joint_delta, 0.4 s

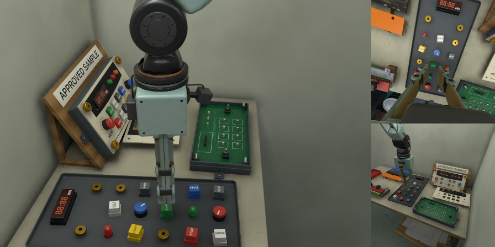R joints -10 42 100 1 39 0, 808 136 88, -1 0 -100, 17 -99 -1, 34. Torso joints 145. Base. Camera 706 673 604, 10 -83 -56, -99 -12 0

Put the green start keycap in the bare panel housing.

R498514506491476503500
